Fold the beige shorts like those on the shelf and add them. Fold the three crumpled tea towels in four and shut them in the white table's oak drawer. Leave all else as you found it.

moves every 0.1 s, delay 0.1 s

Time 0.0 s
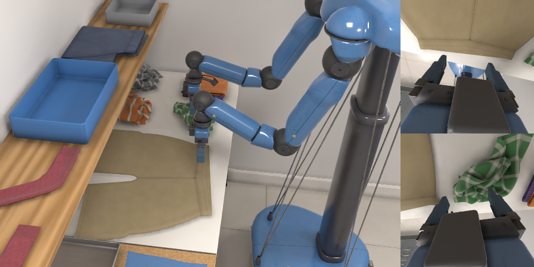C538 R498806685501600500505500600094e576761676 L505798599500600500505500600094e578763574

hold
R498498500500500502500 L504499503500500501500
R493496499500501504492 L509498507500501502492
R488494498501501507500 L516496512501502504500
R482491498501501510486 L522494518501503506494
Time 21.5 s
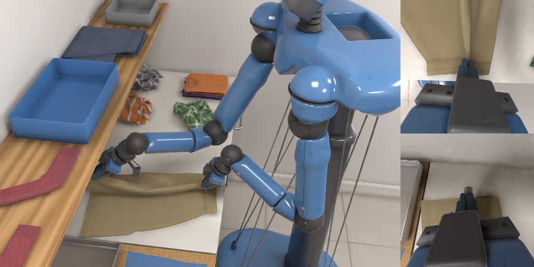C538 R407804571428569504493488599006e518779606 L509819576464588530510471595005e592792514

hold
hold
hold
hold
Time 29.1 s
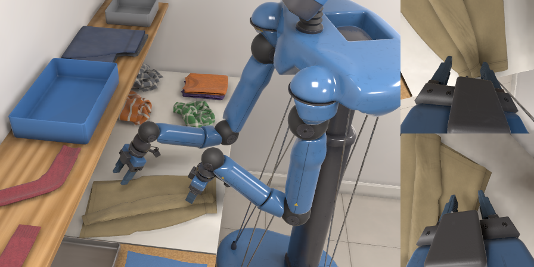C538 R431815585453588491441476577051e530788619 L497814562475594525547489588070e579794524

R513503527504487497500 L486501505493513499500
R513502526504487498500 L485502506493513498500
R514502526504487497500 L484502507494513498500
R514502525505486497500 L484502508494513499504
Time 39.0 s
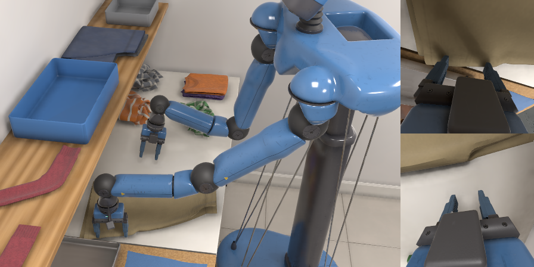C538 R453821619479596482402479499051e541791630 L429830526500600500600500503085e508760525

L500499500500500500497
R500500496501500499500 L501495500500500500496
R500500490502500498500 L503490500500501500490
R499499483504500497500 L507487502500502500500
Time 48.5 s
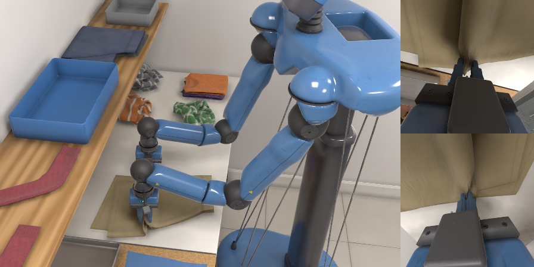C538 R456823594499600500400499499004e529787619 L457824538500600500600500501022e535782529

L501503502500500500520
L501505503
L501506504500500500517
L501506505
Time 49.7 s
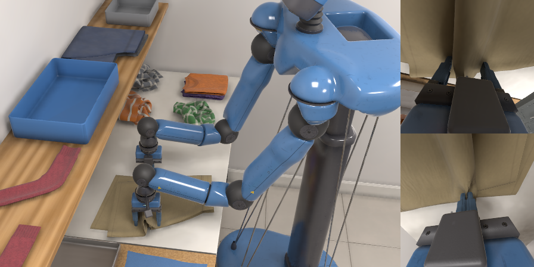C538 R456823594499600500400499499004e529787619 L458831540500600500600500501070e537783530

hold
hold
L501502500500500500490
hold
hold
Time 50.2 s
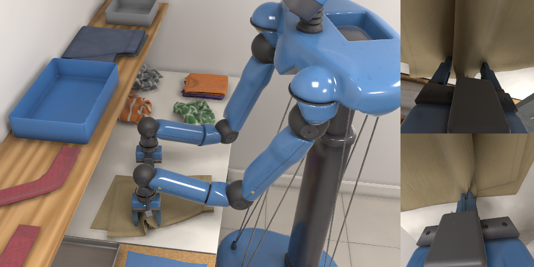C538 R456823594499600500400499499004e529787619 L458832540499600500600501501070e537783530

hold
hold
hold
L500503500500500499490
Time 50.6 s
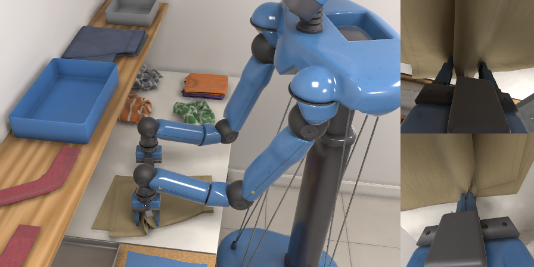C538 R456823594499600500400499499004e529787619 L458832540499600500600501501060e537783530

hold
hold
hold
L501503499500500500490
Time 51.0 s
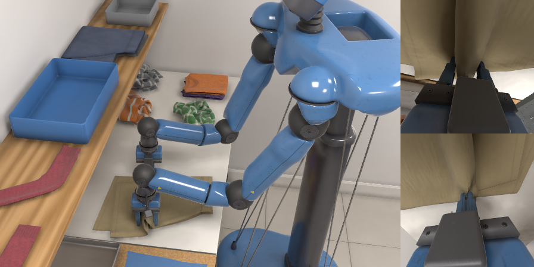C538 R456822594499600500400499499004e529787619 L458832540500600500600500501050e536783530

hold
L501503500500500500497
hold
L501503499500500499490
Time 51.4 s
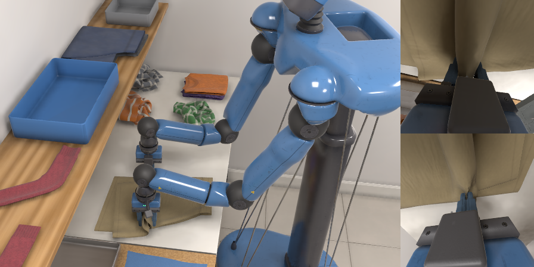C538 R456822594499600500400499499004e529787619 L458832541499600500600501501038e537783530

L501503499500500499490
hold
hold
L501503500500500500490
hold
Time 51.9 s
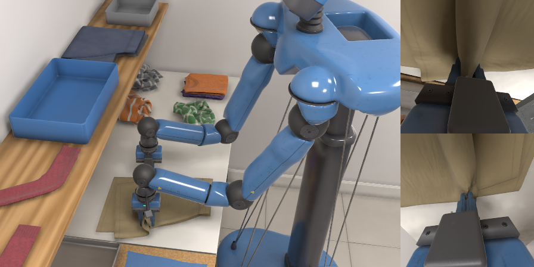C538 R456823594499600500400499499004e529787619 L458832540500600500600500501029e537783530

hold
L501503499500500499500
L501503499500500499490
L501503500500500499490
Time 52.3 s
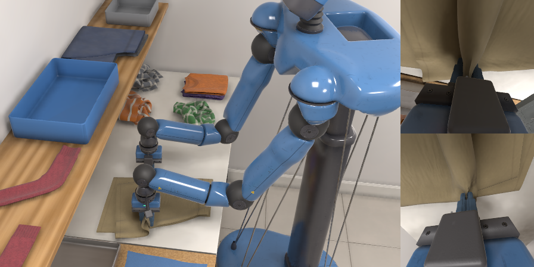C538 R456822594499600500400499499004e529787619 L458832540499600500600501501015e537783529

L501503500500500499493
L501503499500500500493
L501503499500500500493
L501503499500500499493
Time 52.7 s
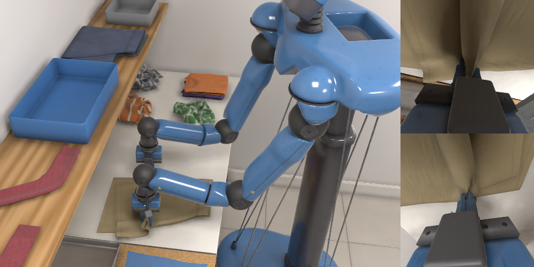C538 R456822594499600500400499499004e529787619 L458832540499600500600501501013e537783530

L501503499500500499494
hold
hold
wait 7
R501497499500500501500 L502500499500500501500
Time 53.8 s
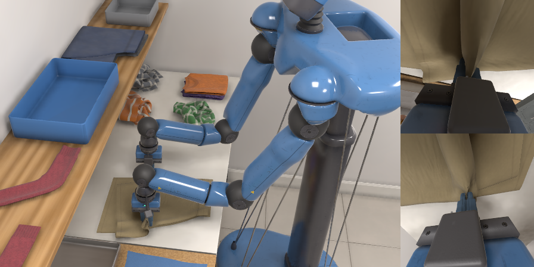C538 R456822594499600500400499499004e529787619 L458832540500600500600500501013e537783530

R502494499500500504500 L502495499500500502500
R504491500500500507500 L503489499500500504500
R505487501500500508500 L504483499500500505500
R507484501500500509500 L505479499500500506500
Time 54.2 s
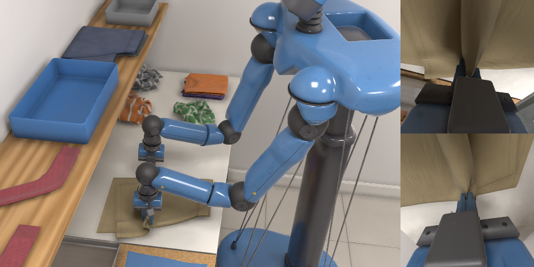C538 R457820593492600500400492499004e532788619 L459828540495600501600505501013e539784529

R507483500500500510500 L506478498499500507500
R508482500500500510500 L506479498499500509500
R509481500499500510500 L507480499500501510500
R509481501500500510500 L508479499500501511500
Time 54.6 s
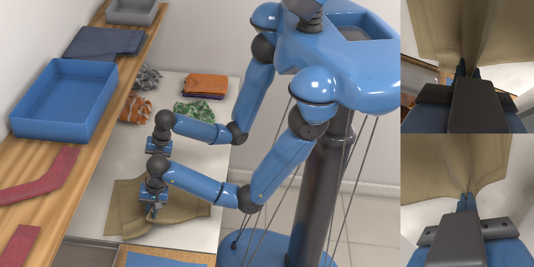C538 R461812594477597500403477499004e539791621 L461819539484599500599516501013e545787529

R509481501500500509500 L509479499500500511500
R509481500500500508500 L509481499500500510500
R508482500500500508500 L509484499500500509500
R507486500500500506500 L507488499500500507500
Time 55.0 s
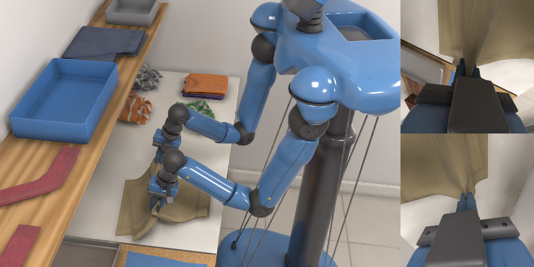C538 R465803594463593500407463499004e547792623 L466810539467594500594533501013e556791528

R505490501500500505500 L505491499500500505500
R502495501 L502495500
hold
hold
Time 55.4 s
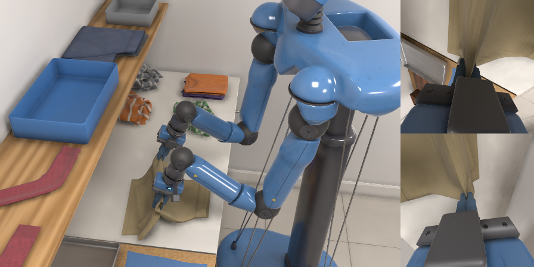C538 R466800594459591500409459499004e549793624 L467807539463593500593537501013e558791527

R500500500
hold
hold
hold
R500497500 L501497500
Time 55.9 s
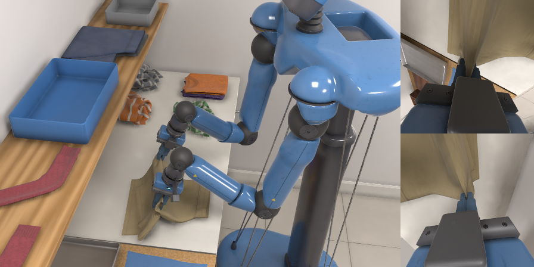C538 R466800594459591500409459499004e549793624 L467808539463593500593537501013e558791527

R500492500e500493500 L500492500e501493500
R500487500e501486500 L500487500e501486500
R500483500e502481501 L500482499e502481500
R501479501e501479500 L501478499e501480500
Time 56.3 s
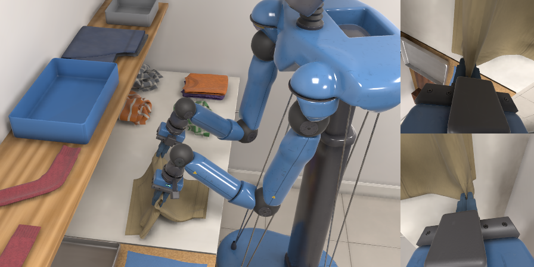C538 R466795594459591500409459499004e549787624 L467802539463593500593537501013e558786527

R501474501e498479499 L501474500e499479500
R500474500e497479498 L500474500e498480500
R500477500e498479499 L500477500e499480500
R500479500e500480500 L500479500e500480500
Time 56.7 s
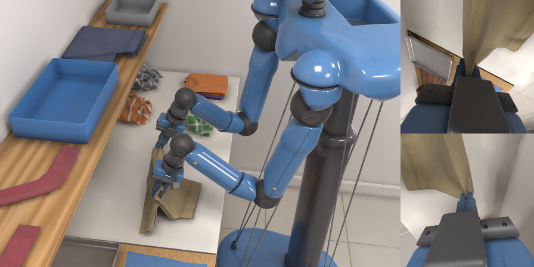C538 R466784594459591500409459499004e548778623 L467791539463593500593537501013e557777527

R500479500e500480500 L500479500e501480500
R501478500e500479500 L500478500e500480500
R501480501e501480500 L500480500e501480500
R500480501e500480500 L500480500e501480500
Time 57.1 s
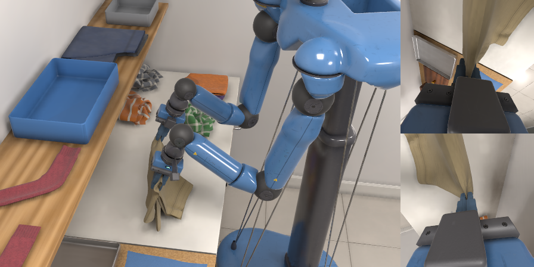C538 R466776594459591500409459499004e548771623 L467783539463593500593537501013e557770527

R500480500e500480500 L501480500e501480500
R500479500e500480500 L501479500e501480500
R500480500e501480500 L500480500e501480500
R500479500e501480500 L500479500e501480500
